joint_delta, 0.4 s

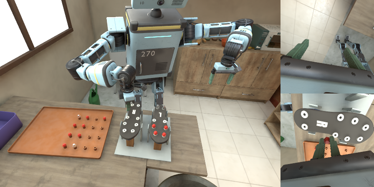R joints 79 49 -67 111 77 -101 -36, 429 -242 190, -1 -2 -100, 100 8 -2, 16. L joints 130 67 -118 122 97 -83 40, 377 330 248, 0 1 -100, -20 -98 -1, 100. Torso joints 495. Base. Camera 1040 -307 768, -77 17 -62, 20 98 1

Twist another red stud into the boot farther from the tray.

R538380467404481499364484 L501501501501500499500500 B500500500
